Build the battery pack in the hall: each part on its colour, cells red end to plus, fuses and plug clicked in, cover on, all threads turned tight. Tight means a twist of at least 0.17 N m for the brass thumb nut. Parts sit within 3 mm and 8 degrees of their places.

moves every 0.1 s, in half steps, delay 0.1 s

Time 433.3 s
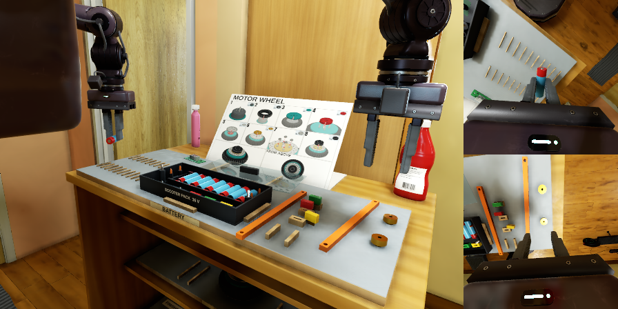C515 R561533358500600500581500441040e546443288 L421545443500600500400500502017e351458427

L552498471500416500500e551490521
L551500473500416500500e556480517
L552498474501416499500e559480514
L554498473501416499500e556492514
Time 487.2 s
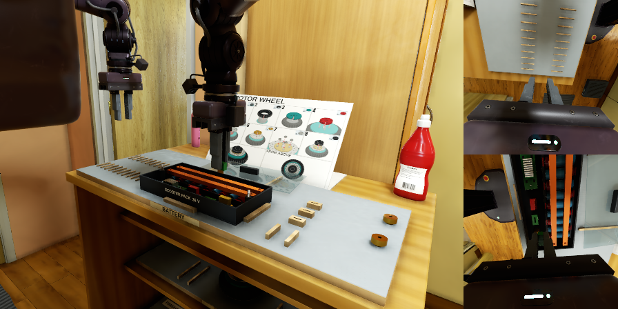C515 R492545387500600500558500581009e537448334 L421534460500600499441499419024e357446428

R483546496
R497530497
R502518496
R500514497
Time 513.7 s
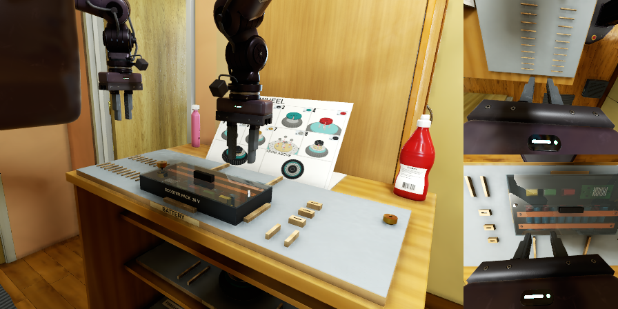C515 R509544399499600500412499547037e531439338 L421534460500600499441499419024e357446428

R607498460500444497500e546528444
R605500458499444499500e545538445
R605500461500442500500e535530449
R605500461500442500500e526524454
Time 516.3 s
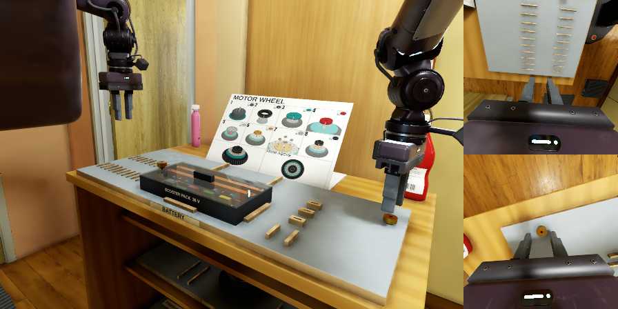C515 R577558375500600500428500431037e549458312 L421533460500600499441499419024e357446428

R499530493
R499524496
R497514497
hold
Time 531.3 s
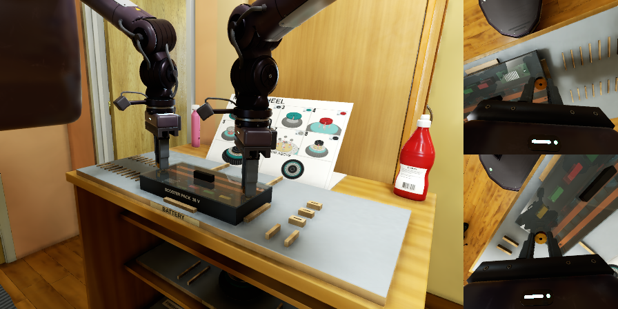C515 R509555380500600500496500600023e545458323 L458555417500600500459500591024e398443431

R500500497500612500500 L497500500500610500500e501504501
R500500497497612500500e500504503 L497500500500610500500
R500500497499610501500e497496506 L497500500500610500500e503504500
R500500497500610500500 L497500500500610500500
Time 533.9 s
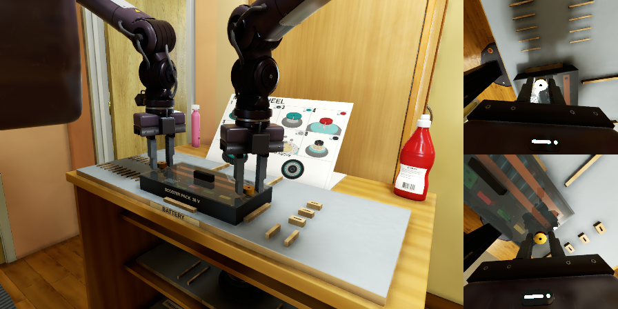C515 R509555380500600500592500539030e545455323 L458555417500600500570500571031e397446432

R499498499500390500500 L499498499500390500500
R499498499500390500500e491478511 L499498499500390500500e494520505
R499500499500390500500 L499500499500388500500
R499498499500388500500 L499500499500388500500
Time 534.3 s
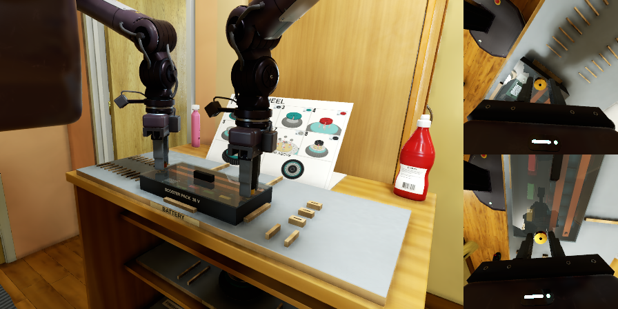C515 R509555380500600499532501595030e543451325 L458555417500600500494500600031e395451434

R499498499500388500500e490478509 L497498497500390500500
R499498499500390500500 L499498499500390500500
R499500499500390500500 L499500499500390500500e500518503
R499500499501390501500e497496503 L499500499501390501500
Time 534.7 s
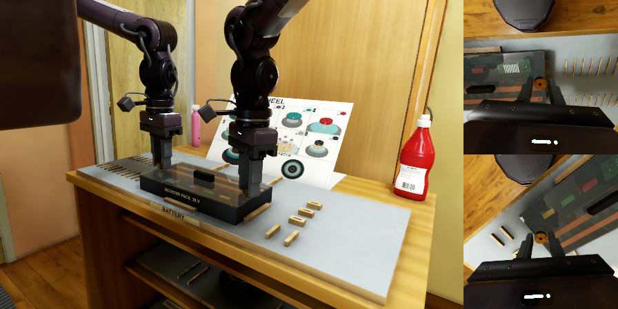C515 R509555380500600499450501587030e541446326 L458555417500600500421500561031e393456435

R499498499501388501500 L500498497500388500500e503506500
R500498497500388500500e501504501 L499498496500388500500e504498499
R499498499501390499500 L499498499500390500500
R499500499500390500500e501504501 L499498499500390500500e504500499
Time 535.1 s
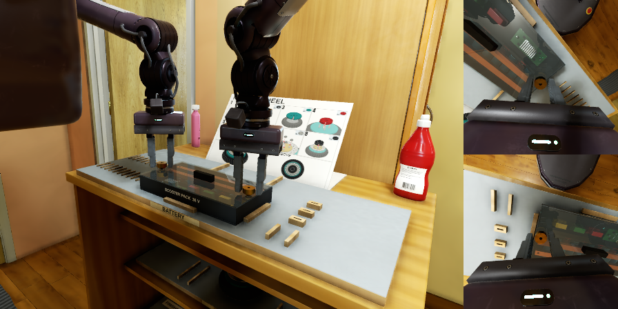C515 R509555381500600499402500520030e540444327 L458555417500600500402500482031e393457436

R499498499500388500500 L499498499500388500500e509494498
R499498496500388500500e499498501 L499498499500388500500
R500498497500390500500e503508500 L497500497500390500500e503500500
R499500499500390500500 L497500497500390500500e504496499
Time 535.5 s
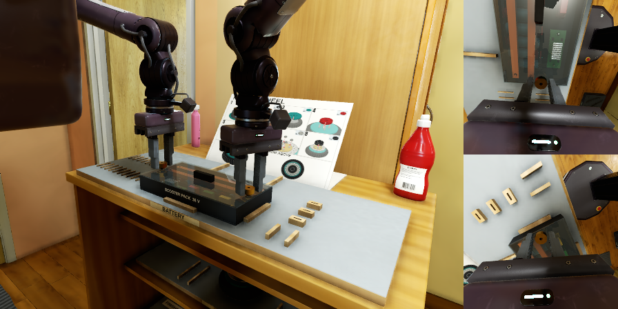C515 R509555380500600500420500440030e540444327 L458555417500600500449500414031e392458436

R499500499500390500500e500502503 L500496497500390500500
R497498497500388500500 L499498499500388500500e503498500
R499498499500390500500 L499500499500388500500
R499498499500390500500 L499498499500390500500e501510501
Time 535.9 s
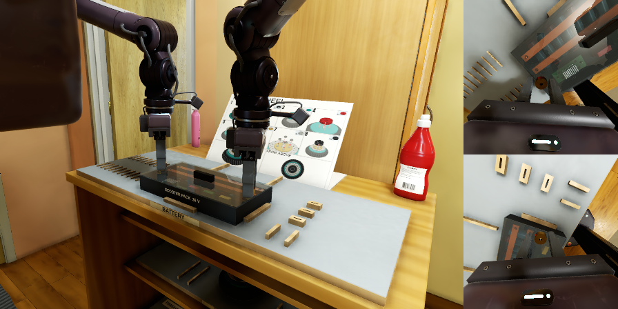C515 R509555380500600500492500400030e540443327 L458555417500600500530500405031e393457436

R499500499500414500470 L497500500500416500470
R499500499500458500500 L499498499500460500500
hold
R500498497 L500498497
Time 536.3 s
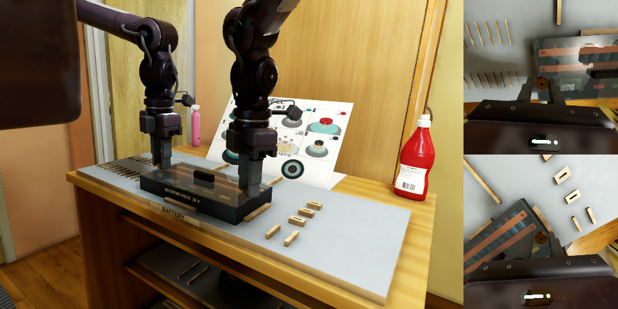C515 R509555381500600500541500409030e538440328 L458555417500600500572500430031e392459436

L500498497500500500500
hold
R499498499500526500500 L497498500500524500500
R499498499500570500500 L497498500500570500500
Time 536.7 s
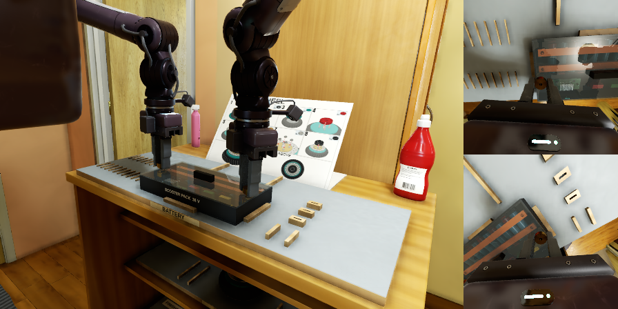C515 R509555380500600500539500408023e538440328 L458555417500600500570500429024e392459436

R499498499500600500500 L497498500501602499500e509478495
R499498499500610500500 L497498500501610499500
R499498499500612500500 L497498500500612500500
R499498499500612500500 L497498500500614500500e512480495
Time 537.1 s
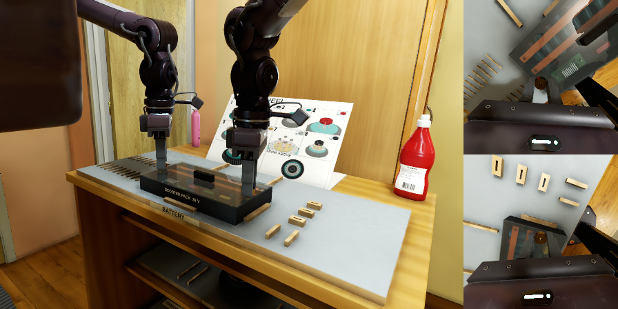C515 R509555380500600500465500406023e540445326 L458555417500600500504500400024e393456435

R499498499500610500500 L497498500501612499500
R499498499500610500500 L497498500501612499500
R499498499500612500500e506520497 L497498500500612500500e513476494
R499498499500612500500 L497500500500612500500
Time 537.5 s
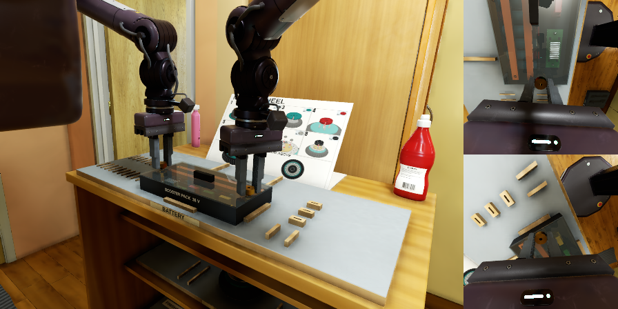C515 R509555380500600500407500464023e543451325 L458555417500600500427500431024e394452434

R499498499500610500500 L497500500501612499500
R499498499500610500500 L497500500500612500500e515474489
R499498499500610500500 L497500500500612500500
R499498499500610500500e501516501 L497500500501610499500
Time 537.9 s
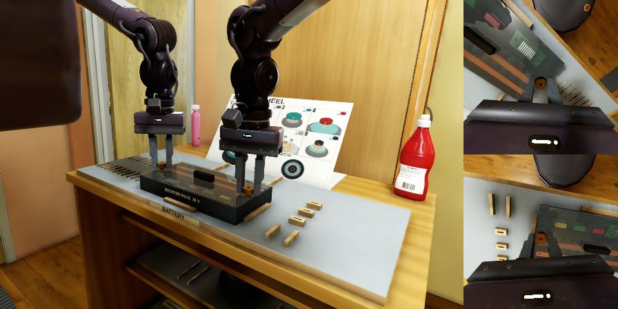C515 R509555380500600500411500546023e545455323 L458555417500600500400500509024e397446433

R499498499500612500500 L497500500501610499500e504498499
R499498499500612500500e498506504 L497500500501612499500
R499498499500610500500e498498504 L497500500501612499500e501506501
R500498497500610500500 L497500500501612499500
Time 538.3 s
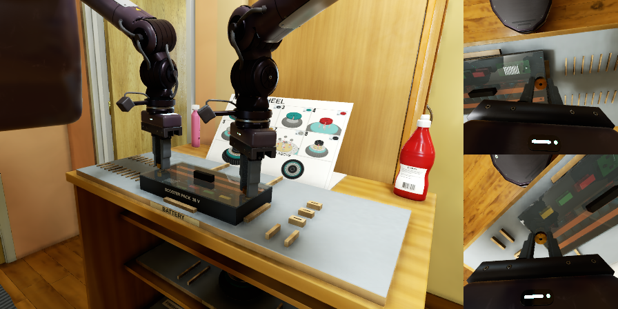C515 R509555380500600500475500597023e545458323 L458555417500600500441500581024e398443431

R500498497500612500500e498498504 L497500500500610500500e503504500
R500498497500612500500e495496507 L497500500500610500500
R500498497500610500500 L497500500500610500500e500510503
R500498497500610500500e497504506 L497500500500610500500
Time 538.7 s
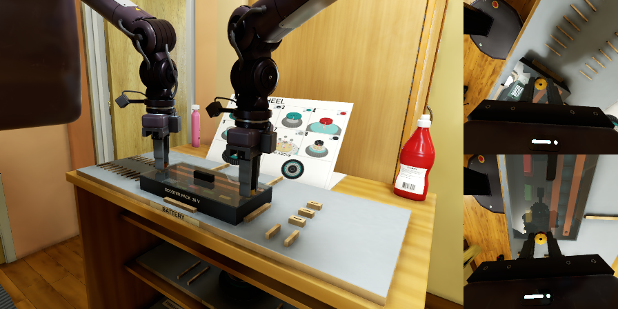C515 R509555381500600500556500583023e545458323 L458555417500600500521500598024e399443431

R500498497500612500500e497494506 L497500500500610500500e499502501
R500498497500612500500 L497500500500612500500e503504500
R500500497500610500500e497502506 L497500500500612500500
R500500497500610500500e497498506 L497500500500610500500
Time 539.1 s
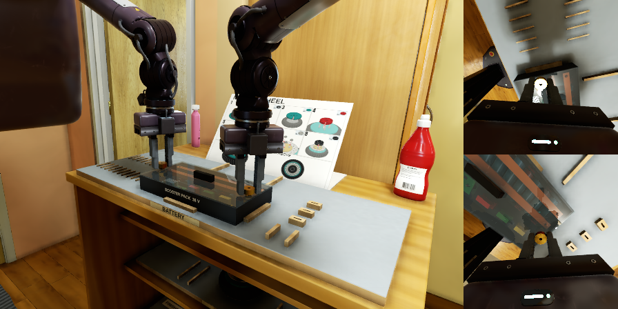C515 R509555381500600500599500513023e546458323 L458555417500600500587500549024e398444432

R500500497500586500500 L497500500500586500500
R500498497500540500500 L497500500500542500500
R500498497500510500500
hold
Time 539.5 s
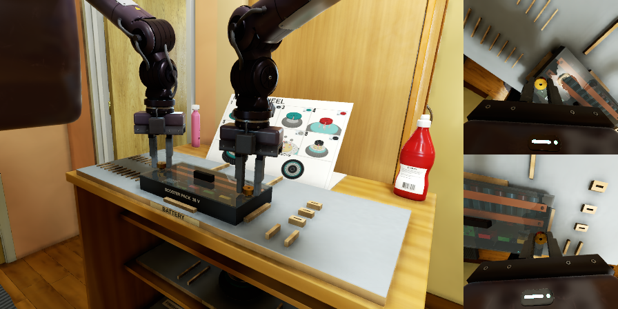C515 R509555381500600500593500464023e546459323 L458555417500600500600500501024e400440430

hold
R500498497500498500510 L497500500500498500510
R500498497500498500508 L497500500500498500508
hold
hold
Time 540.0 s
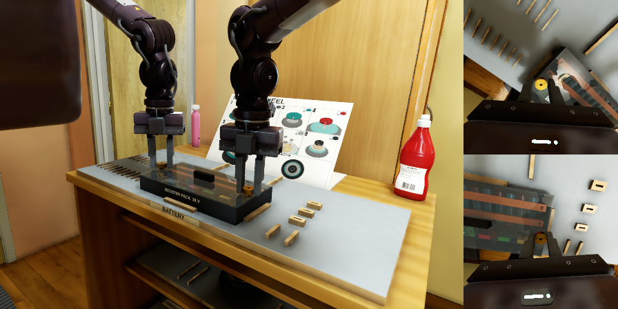C515 R509555381500600500593500464023e546459323 L458555417500600500600500502033e400440430

hold
hold
hold
hold
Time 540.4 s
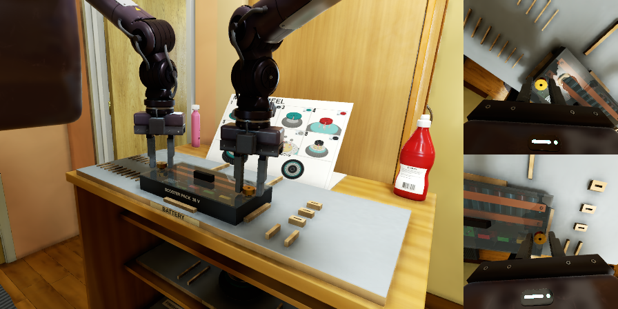C515 R510555380500600500593500464031e546459322 L458555417500600500600500502032e400440430

R497500500500474500500 L499498499500476500500
R497500500500430500500e494486508 L499498499500430500500
R497498500500400500500 L499498499500400500500
R497498497500390500500 L497500500500390500500
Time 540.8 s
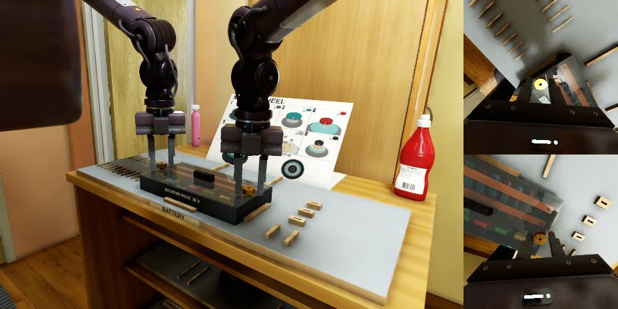C515 R510555380500600500600500498031e545457323 L458555417500600500593500536032e399442431

R497498497500388500500e491480511 L497500500500388500500
R499498499500390500500 L497500497500390500500
R499498499500390500500 L499498499500390500500
R497500497500390500500e491476508 L499498499500390500500
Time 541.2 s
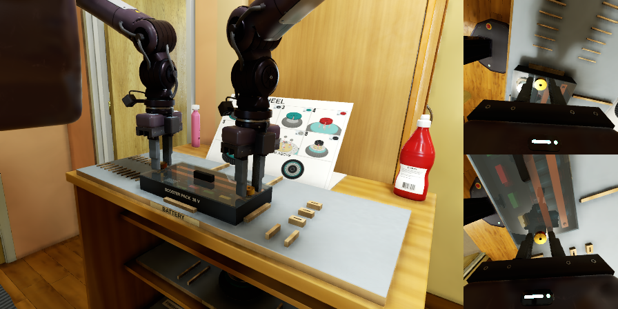C515 R509555381500600500568501573031e544453324 L458555417500600500535500594032e396448433

R497498497500388500500 L499498499503390500500e497518506
R499498499500388500500 L499500499501388501500
R499498499500390500500 L499500496500388500500
R500498497500390500500e487478509 L499500499500390500500e497520506
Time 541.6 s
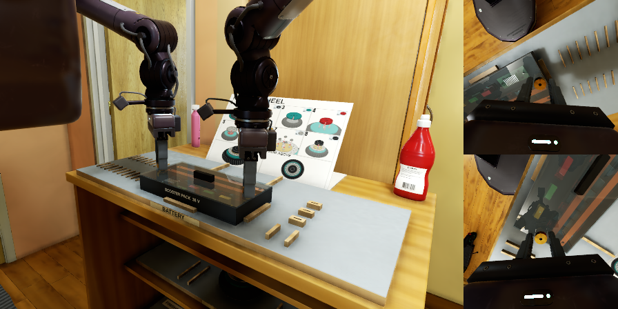C515 R509555380500600499490501599031e542448326 L458555417500600500453500588032e394453435

R500498500501390501500e493484504 L499498499500390500500
R499498499501390501500e497498503 L499498499501390499500
R500498497501388499500 L497500497500388500500
R499498499501388499500e500504503 L500498497500388500500e503500500
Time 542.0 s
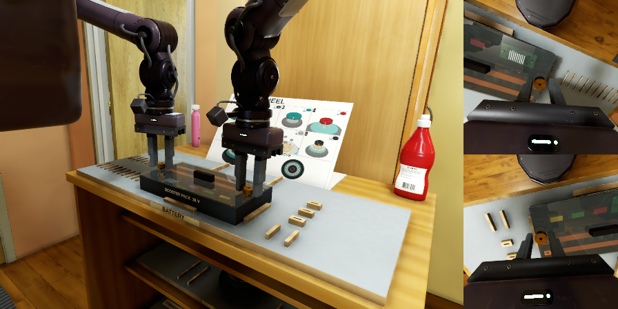C515 R509555380500600499419500558031e540444326 L458555417500600500403500524032e393457436

R497498500500390500500 L499498499500390500500
R499500499500390500500e503508503 L500498497500390500500e503504500
R500500497500390500500 L499500499500390500500e509492498
R499500496500388500500e501506501 L499498499500390500500
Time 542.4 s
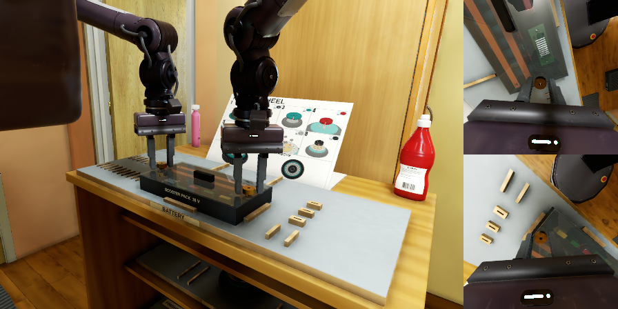C515 R509555381500600500402500478031e540444327 L458555417500600500418500443032e392458436

R499498499500388500500 L497498497500388500500e503508500
R499498499500390500500e500504503 L499500499500388500500e504500499
R499498499500390500500 L499498499500390500500
R497498497499390501500 L499498499500390500500e503504500
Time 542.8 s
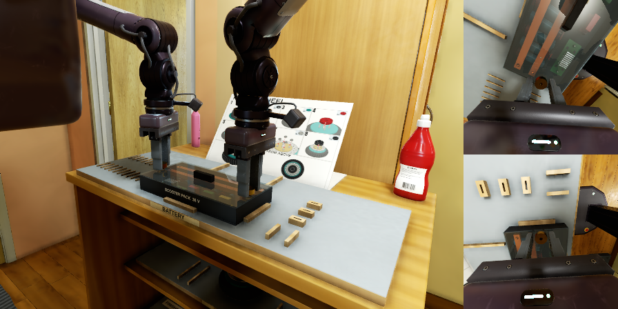C515 R509555381500600500452500412031e540444326 L458555417500600500488500401032e393458436

R499498499500388500500 L499500499500388500500e509494498
R499498499500388500500 L499498499500388500500
R500498497500414500469 L497498497500414500469
R499498499500460500500 L499500499500460500500
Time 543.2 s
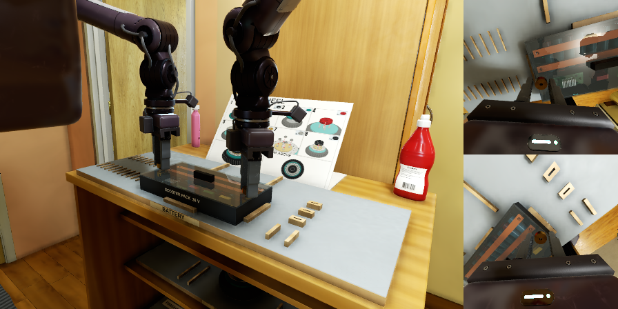C515 R509555381500600499532499405031e538440328 L458555417500600500565500424032e393458436

hold
L500498497500500500500
hold
R500498497500500500500
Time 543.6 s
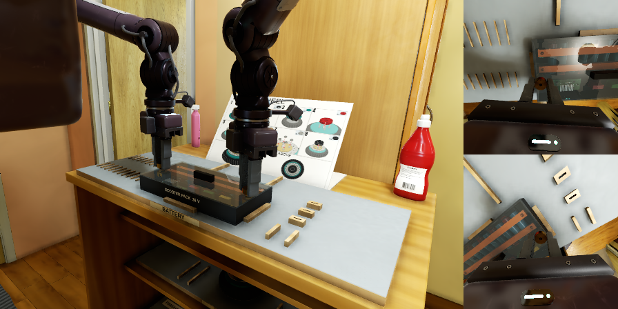C515 R509555380500600499541499409023e537439328 L458555417500600500572500431024e392460436

R500498497500524500500 L497498500500526500500e504492499
R500498497500570500500 L497498500500570500500
R500498497500602500500 L497498500500600500500e507476496
R500500497500610500500 L497498500501610499500
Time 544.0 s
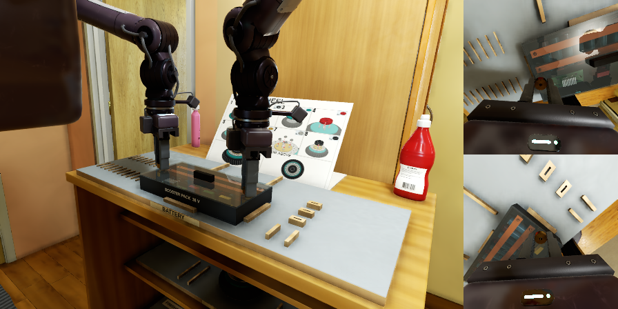C515 R509555380500600499507499400023e538440328 L459555417500600500544500410024e393458436

R500500497500612500500 L497498500501612499500
R500500497500612500500 L497498500500612500500e512482495
R500500497500610500500 L497498500501612501500
R500500497500610500500 L497498500501614499500e510476493
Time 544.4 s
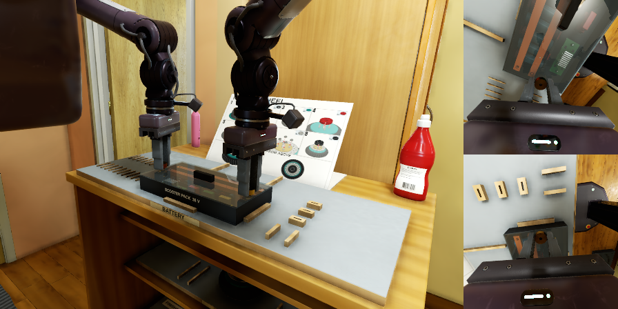C515 R509555380500600500430499429023e541447326 L459555417500600500463500407024e394453435

R500500497500610500500 L497498500501612499500
R500500497500610500500 L497498500503612500500
R500500497499612499500 L497498500501612499500e515474489
R500500497499612499500e503518503 L497498500501612499500
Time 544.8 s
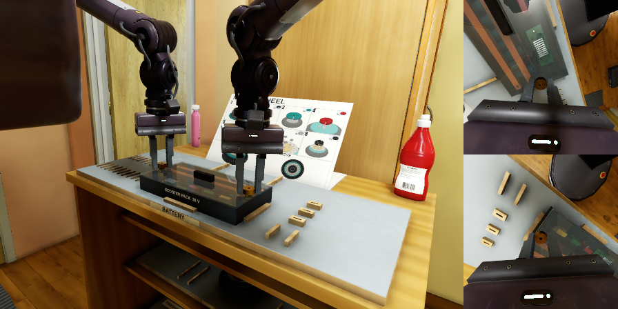C515 R509555381500600500400500505023e544452324 L458555417500600499406500467024e396449434

R500500497500612500500 L497498500501612499500
R500500497500610500500 L497498500501612499500e501498499
R500500497499610499500 L497498500501610499500
R499500499500612500500e501516501 L497498500501610499500e500502500
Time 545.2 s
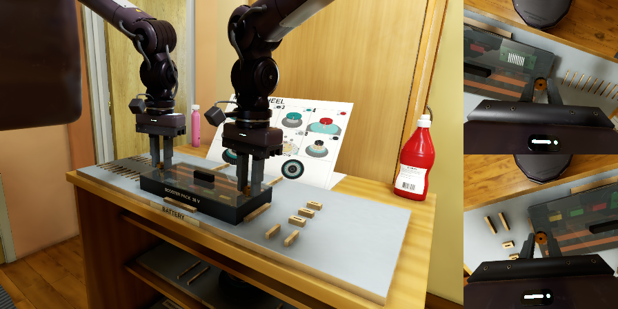C515 R509555380500600500437500578023e545457323 L458555417500600500413500549024e398444432

R499500499500612500500e497496506 L497498500501612499500
R499500499500610500500 L497498500500612500500e504498499
R499500499500610500500e498506504 L497498500500610500500e500506503
R499500499500610500500e497496506 L497498500500610500500e501506501
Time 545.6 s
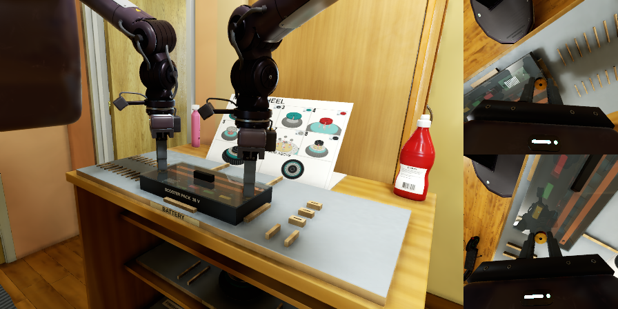C515 R509555380500600500517500599023e545458323 L458555417500600500479500598024e399444431

R499500499500610500500 L497498500500612500500e499504501
R499500499500610500500e498502504 L497500500500612500500
R499500499500612500500e497496506 L497500500500610500500e501502501
R499500499500612500500 L499500499500610500500
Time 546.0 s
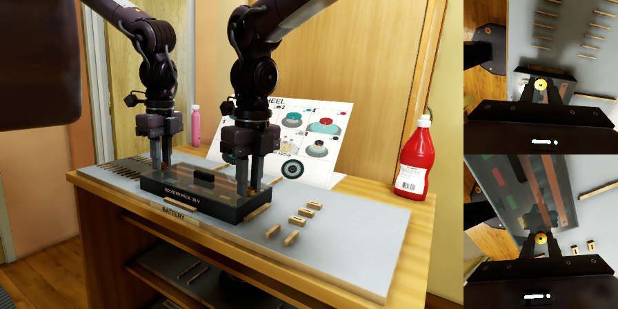C515 R509555380500600500585500553023e545458323 L458555417500600500559500581024e398443431

R499500499500610500500e500502503 L497500500500612500500e501508501
R499500499500610500500e497494506 L497500500500612500500
R499500499500586500500 L497500500500586500500
R499500499500542500500 L497500500500540500500
